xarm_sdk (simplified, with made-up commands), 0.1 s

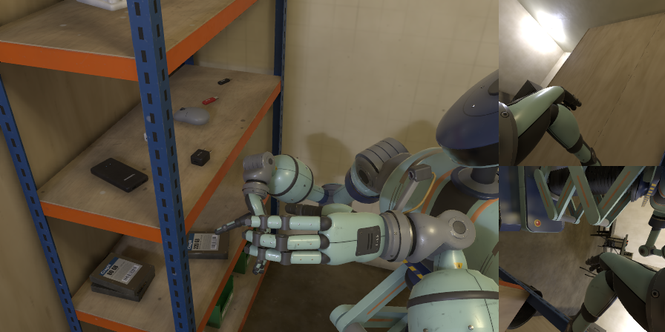R 368 -339 229, 82 13 -56, -31 92 -24, 96, tips 16 -21 120, 23 125 114, 4 122 123, -14 123 114. L 468 16 636, 59 -79 -16, -77 -49 -41, 96, tips 15 12 123, 21 -106 124, 4 -106 125, -13 -107 122. Camera 706 427 1037, -36 -74 -56, -90 44 -1
right.set_servo_cartesian([367.8, -338.8, 228.5, -156.4, 52.4, -142.5])
right.set_gripper_position(850)
right.move_thumb(15.7, -20.6, 119.8)
right.move_index(23.3, 125.2, 114.2)
right.move_middle(3.8, 121.9, 122.5)
right.move_ring(-14.0, 123.2, 114.5)
left.set_servo_cartesian([467.8, 15.8, 636.5, -111.8, -64.0, -123.3])
left.set_gripper_position(850)
left.move_thumb(15.0, 12.0, 123.1)
left.move_index(21.1, -105.6, 124.2)
left.move_middle(4.0, -106.2, 125.3)
left.move_ring(-12.6, -106.9, 121.5)

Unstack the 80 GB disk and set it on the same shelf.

right.set_servo_cartesian([375.1, -360.1, 192.6, -160.8, 52.6, -155.0])
right.move_thumb(15.9, -20.0, 120.1)
right.move_index(23.4, 127.0, 113.6)
right.move_middle(3.9, 121.5, 122.9)
right.move_ring(-13.9, 122.8, 114.6)
left.set_servo_cartesian([467.9, 15.8, 636.4, -111.7, -64.0, -123.4])
